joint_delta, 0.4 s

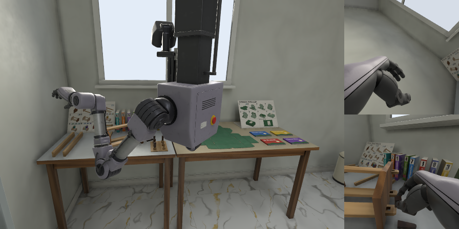R joints 13 9 102 8 -57 41, 615 -297 887, 42 39 -82, 85 -49 20, 0, tips 14 36 124, 21 56 125, 5 45 63, -12 43 56, -28 40 51. L joints 31 13 132 6 -74 0, 577 315 1223, 79 11 -61, -62 12 -78, 42, tips 15 -18 124, 23 -75 126, 5 -75 125, -13 -76 122, -34 -76 110. Torso joints 419. Base. Camera -435 702 1438, 59 -76 -28, -78 -62 2

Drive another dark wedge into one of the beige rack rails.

R497485499482510512501t506517494i499484493m500499500r500500500l500499500 L500502500501500501499t500500500i500501500m500500500r500501500l500500500 B500500500
